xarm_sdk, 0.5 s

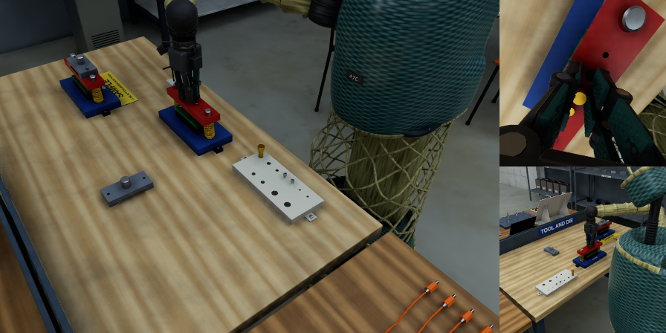R 575 -304 949, 0 -1 -100, -98 -18 0, 15. Base. Camera 1162 624 1632, -50 -56 -67, -75 66 1
arm.set_servo_cartesian([575.4, -304.5, 948.6, 179.9, -0.4, -79.5])
arm.set_gripper_position(117)
base.move(0.0, 0.0, 0.0)

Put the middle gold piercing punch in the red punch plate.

arm.set_servo_cartesian([575.6, -304.4, 944.0, 179.7, -0.6, -79.5])
arm.set_gripper_position(0)
